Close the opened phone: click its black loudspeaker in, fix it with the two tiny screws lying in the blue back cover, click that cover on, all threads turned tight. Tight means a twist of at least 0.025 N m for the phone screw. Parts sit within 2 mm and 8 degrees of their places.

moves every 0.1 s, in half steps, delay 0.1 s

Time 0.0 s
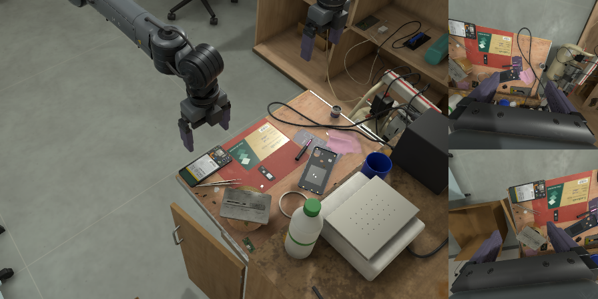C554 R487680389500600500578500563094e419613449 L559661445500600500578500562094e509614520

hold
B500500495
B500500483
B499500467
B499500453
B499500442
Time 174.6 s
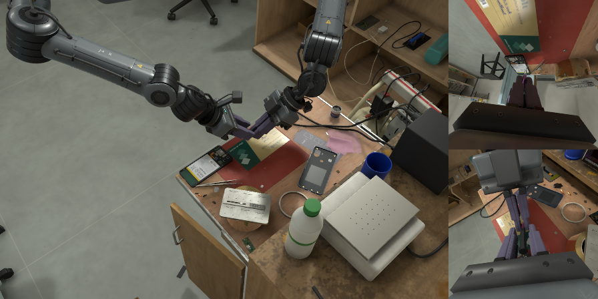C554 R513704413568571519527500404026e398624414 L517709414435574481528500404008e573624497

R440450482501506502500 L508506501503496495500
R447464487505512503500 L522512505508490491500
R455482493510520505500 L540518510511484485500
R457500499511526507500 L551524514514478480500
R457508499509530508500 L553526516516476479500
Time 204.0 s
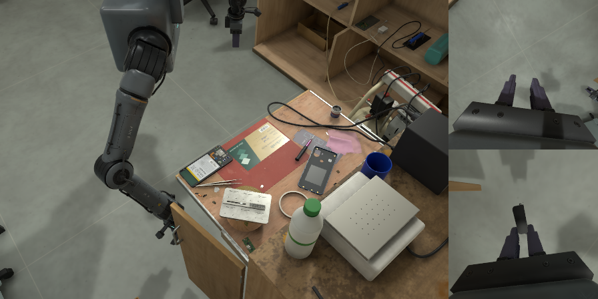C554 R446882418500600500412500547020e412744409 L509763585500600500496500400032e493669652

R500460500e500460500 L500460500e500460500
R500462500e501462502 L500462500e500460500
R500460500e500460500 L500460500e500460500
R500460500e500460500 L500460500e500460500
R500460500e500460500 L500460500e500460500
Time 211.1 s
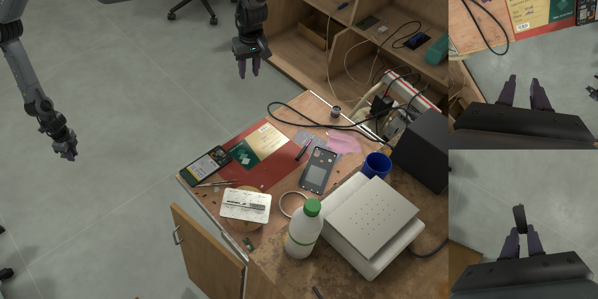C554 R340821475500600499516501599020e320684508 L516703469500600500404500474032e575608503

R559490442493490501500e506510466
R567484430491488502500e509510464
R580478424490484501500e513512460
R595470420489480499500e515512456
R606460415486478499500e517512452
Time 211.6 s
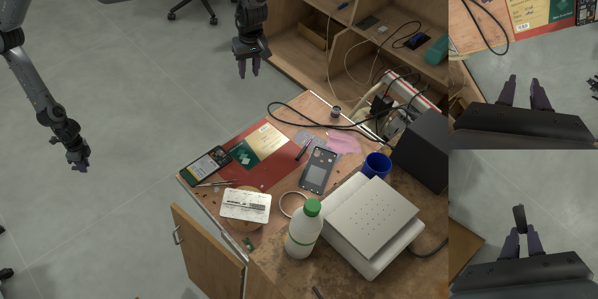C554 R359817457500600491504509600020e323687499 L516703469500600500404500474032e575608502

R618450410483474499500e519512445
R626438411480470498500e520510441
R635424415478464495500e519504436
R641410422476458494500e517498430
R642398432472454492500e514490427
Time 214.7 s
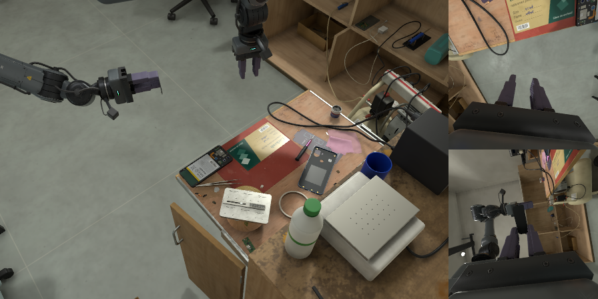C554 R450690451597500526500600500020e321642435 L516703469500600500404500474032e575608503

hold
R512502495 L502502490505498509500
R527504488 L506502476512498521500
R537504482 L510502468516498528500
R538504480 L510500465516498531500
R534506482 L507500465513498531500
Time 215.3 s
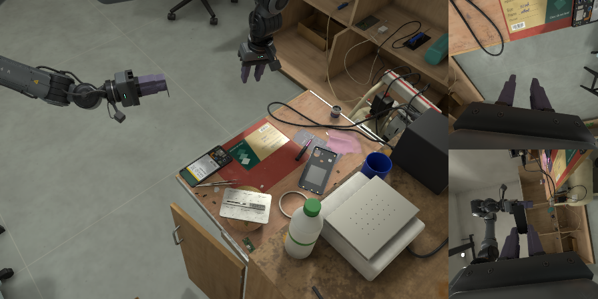C554 R456691448597500526500600500020e326644432 L517704463484598510405487471032e576610506

R533508483 L506502466510496533500
R535506483 L507502468507496533500
R535506483 L508500467504498533500
R534504482500500500500 L507498465503498534500
R534504482e535506483 L506498466503496534500
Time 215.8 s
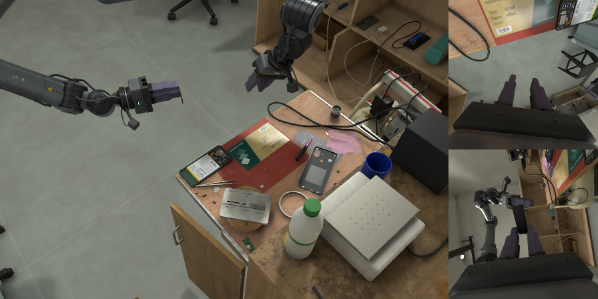C554 R466693443597500526500600500020e334648427 L519704454454587517414460467032e577614507

R535506483 L507498465499496533500
R535506483 L509498464496496532500
R535506483 L507498465494496534500
R535506483 L507498465494496534500
R534506482 L509498464493494532500
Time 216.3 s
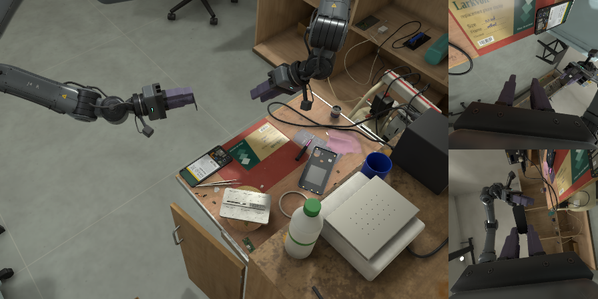C554 R476694438596500526500600500020e344651424 L521703444428568513433434466032e576618504

R534504482 L509496464490492532500
R535506483 L509496464487492532500
R535506483 L509496464486492530500
R534504482 L510498463485492529500
R534506482 L512496461482490528500
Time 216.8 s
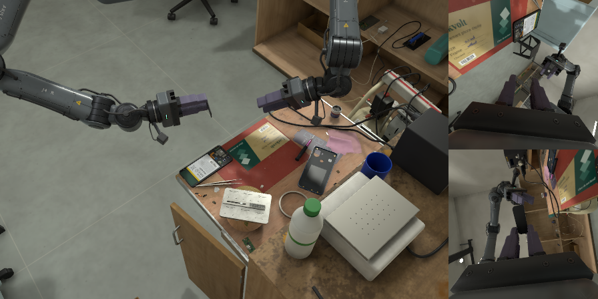C554 R486696433596500526500600500020e353654422 L523702434410544502458414470032e575626501

R535506483 L511496464481488527500
R534506484 L513498466481488527500
R534506484 L513498463479486525500
R534506482e537502495 L512496461480486522500
R536504480 L511496464478486521500
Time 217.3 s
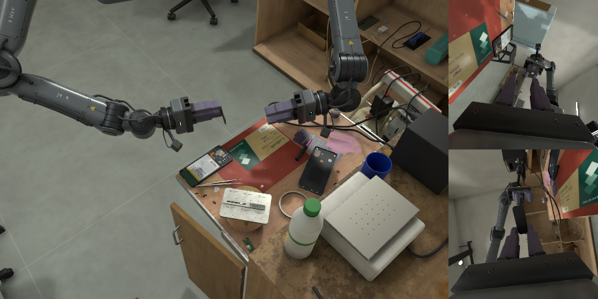C554 R495697428596500526500600500020e362657421 L527701423403519486484403484032e574637502

R537504482 L511496464478484521500
R535506483 L503498469482486516500
R534506484 L492500475488490510500
R533506483 L480498480492494506500
R534506482 L470500486
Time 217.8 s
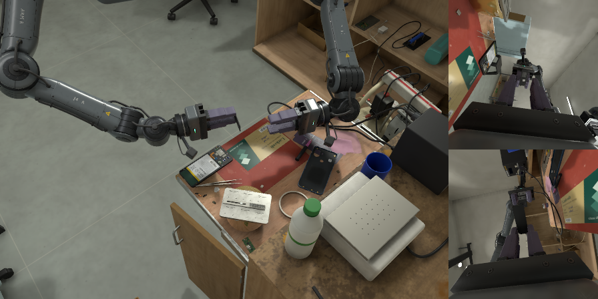C554 R505699423596500526500600500020e372658420 L527700415403501474499400499032e570650503

R537506482 L464500489
R535506483 L463500490
R524504488 L475498492
L490500498
hold
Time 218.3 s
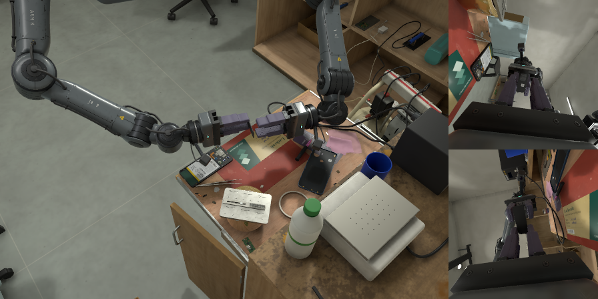C554 R513700419596500526500600500020e382661422 L519700412403500474500400500032e569653503

hold
hold
hold
hold
L492500496
L482500494
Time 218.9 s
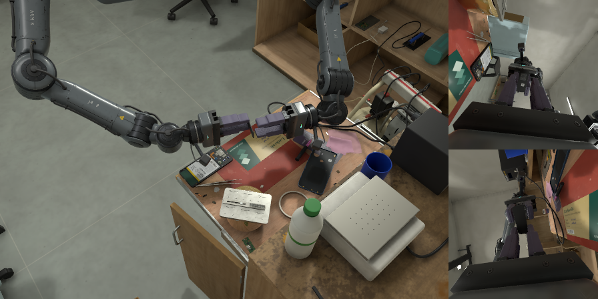C554 R513700419597500526500600500020e382661422 L519700412404500474500400500032e569653503

L482500494
L489500496
hold
L497500500
hold
hold
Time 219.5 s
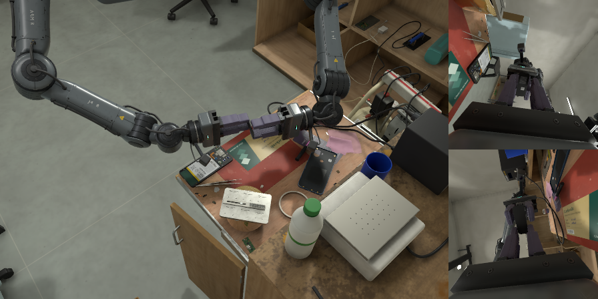C554 R513700419597500526500600500020e382661422 L515700411404500474500400500032e569653502

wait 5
L500500503
hold
L500500500
hold
hold
hold
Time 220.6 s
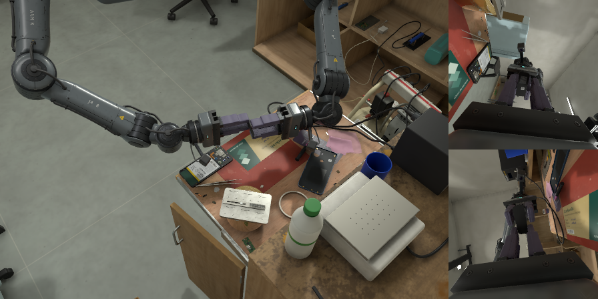C554 R513700419597500526500600500020e382661422 L515700411404500474500400500032e569654503

L500500500500498500500
L499500498
hold
L500500500
hold
hold
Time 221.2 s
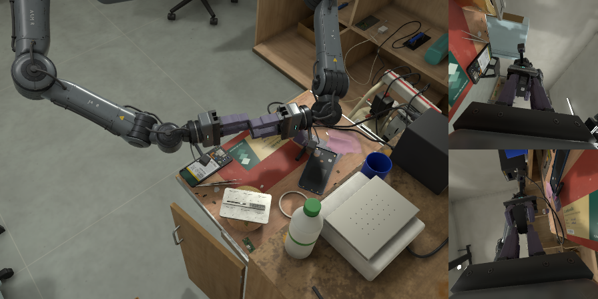C554 R513700419597500526500600500020e382661422 L515700411404500473500400500032e569654503

hold
L500500500502500499500
hold
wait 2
L501500502498498501500
L503500500498498504500
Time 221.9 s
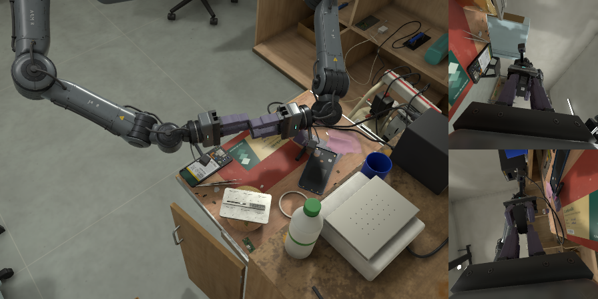C554 R513700419597500526500600500020e382661422 L515700411404501473499400500032e569653503

hold
hold
hold
hold
L498500501502502499500
L497500500500504497500
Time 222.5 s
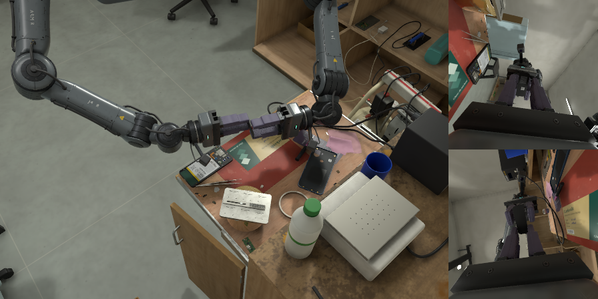C554 R513700419597500526500600500020e382661422 L515700411404499472501400500032e569654504

hold
hold
hold
hold
hold
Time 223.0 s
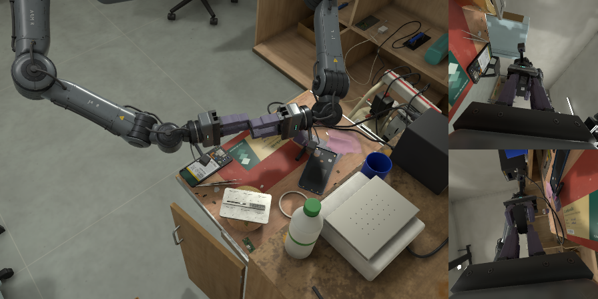C554 R513700419597500526500600500020e382661422 L515700411404500474500400500032e569654503

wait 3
L499500498500500500497
hold
L500500500
hold
L500500500500500500497
L500500500
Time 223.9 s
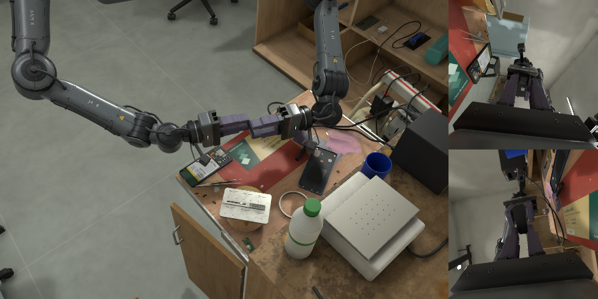C554 R513700419597500526500600500020e382661422 L515700411404500474500400500029e569654502

L500500500500500500497
hold
L500500500500500500497
hold
L500500500500500500497
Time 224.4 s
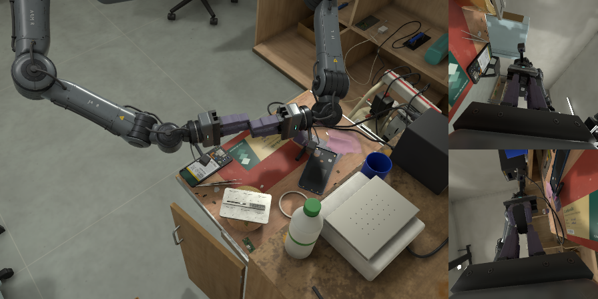C554 R513700419597500526500600500020e382661422 L515700411404500474500400500021e569654502

hold
L500500500500500500497
L500500500500500500497
L500500500500500500497
L500500500500500500497
hold
R500500500500500500510 L500500500500500500497
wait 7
R479500494501500502500
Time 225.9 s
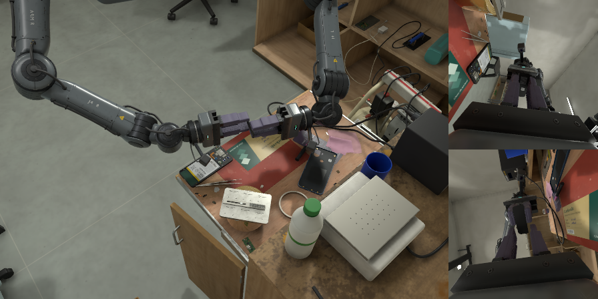C554 R513700419597500526500600500030e382661422 L515700411404500474500400500020e569654502

R460500490503500503482
R457504487509498508500 L496502501506502498500
R471508491517498514500 L494506500513504494500
R484508493523498517500 L496510501521506490500
R489508493525498521500 L494514502525508486500
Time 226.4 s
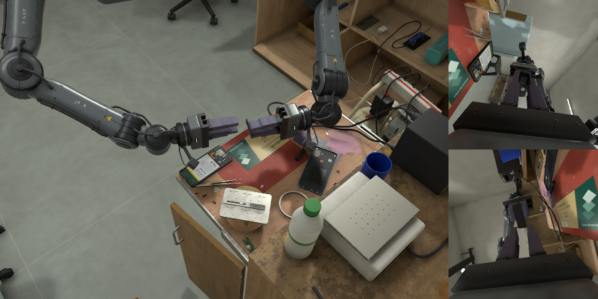C554 R505701417596504527494600507015e374658420 L514701411403504475497400495020e569652501

R488510495528498524500 L491514502528510484500
R486512493526498525500 L491514502529510481500
R486510493526500525500e497476490 L494516502526508478500
R489510496526502525500 L494516502525506476500
R489512496526502525500 L494516502523506475500
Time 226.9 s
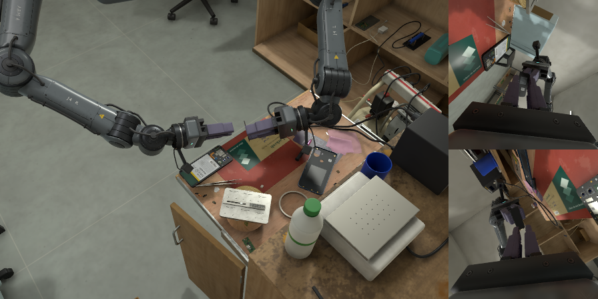C554 R502704415594517531473591532012e372653418 L512705412404525486480406471020e568644493

R486512496525502523500 L494516502522506473500
R485512494524504525500 L494514502521504472500
R486510493525506526500 L497514503519504470500
R488510495525506526500 L497516503517502470500
R488510495524506525500 L496516501515500469500e492466478
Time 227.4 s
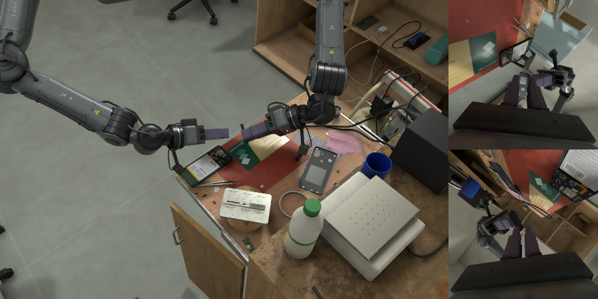C554 R498707414589531533455571554012e371649417 L511709413413550498456423454020e566635485

R486510493522508526500 L497516503514500467500
R486512493523510527500 L498514501513500468500
R486512493522510526500 L500514500510498468500
R486510496520510527500 L500514500508498467500
R486510496520512527500 L501512502507498465500
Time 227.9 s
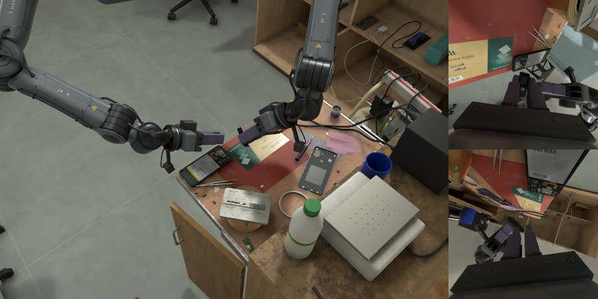C554 R494710412583545535446544572012e371646415 L510714413433574505436445446020e564627480

R486510493519514526500e508478494 L500512500504496465500
R485512492519514526500e509480495 L502512499503496466500
R486510493518514527500 L500512500503496466500
R485512494518516527500 L502510499500494466500
R486510493518518527500 L502510499497494466500
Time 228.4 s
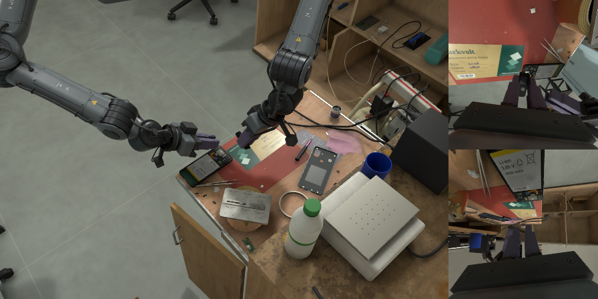C554 R490713411574558534449515585012e373641414 L511717413460591506425471441020e560622474

R486510493516518525500 L502510499497494466500
R486510493515518527500 L502508499497494466500
R484512493515520527500 L502508499496494467500
R485510492514520525500 L503508497494494468500
R485510494512520527500 L502504499496496480500
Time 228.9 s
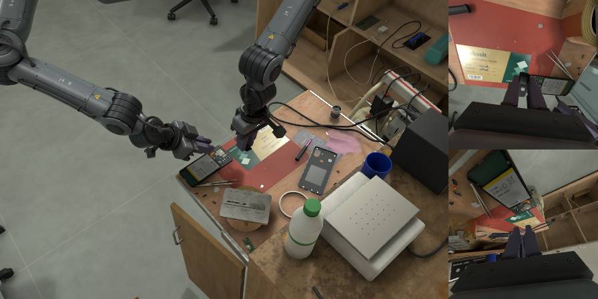C554 R486716409564570532465490593012e376639413 L511720413491600502423494437020e554619468

R486510493511522525500
R488510492511524525500
R486510493511524525500
R484510493508524525500
R484510493508524525500
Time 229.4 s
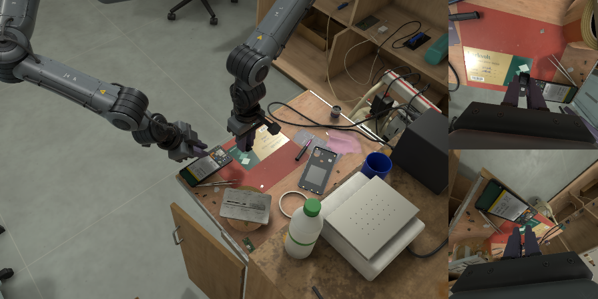C554 R482719407552581528491473596012e380637413 L512720412500600500423500436020e551619465

R485510492507526523500
R485510492507526523500
R485508494505526522500
R485508492504528523500e518488500
R485510492504528523500
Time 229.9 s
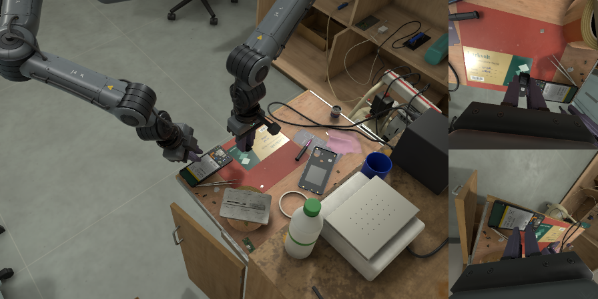C554 R478722405539589522521468592012e384636413 L512720412500600500423500436020e551619465

R485508492502528521500 L500500500
R484508493500528521500
R485510492500528521500
R485510492498530520500
R486508493498530520500
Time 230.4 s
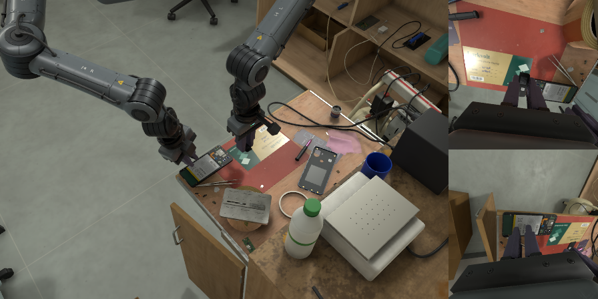C554 R473724402524596515552474581012e390635414 L512720413500600500423500436020e551619465

R486510493497528518500
R486512493497526515500
R489516496498520513500
R492522496499512508500
R497526500501506504500
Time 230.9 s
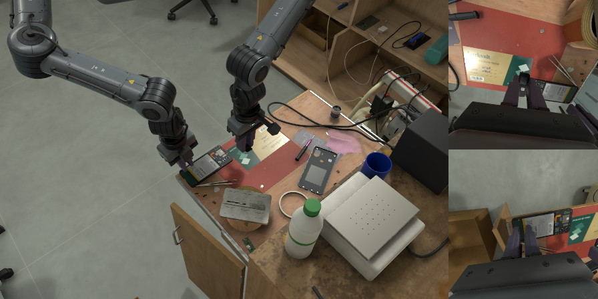C554 R469728400512599508574486566012e395636415 L512720413500600500423500436020e551619465

R500528500
R500518500
hold
hold
hold
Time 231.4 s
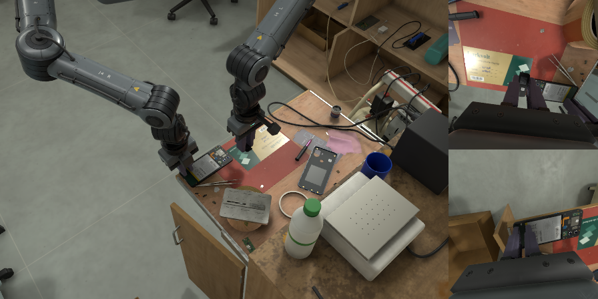C554 R469733400510599508576487563012e397639416 L512720412500600500423500436020e551619465

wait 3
R499506498498500501496
R499510498
R500510500
R502506499
R502504499
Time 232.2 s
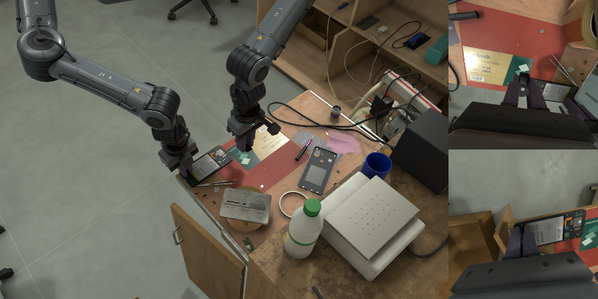C554 R469734400510599508576487564007e397639416 L512720413500600500423500436020e551619465

hold
hold
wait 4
R498500501
R498500501498500501500
R498500501
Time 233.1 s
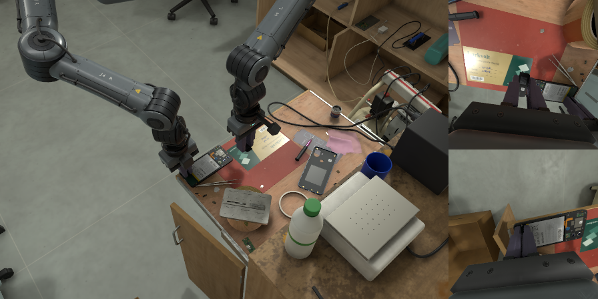C554 R469735400510599508576488564007e397640416 L512720413500600500423500436020e551619465

hold
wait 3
R500502500
hold
R500502500
hold
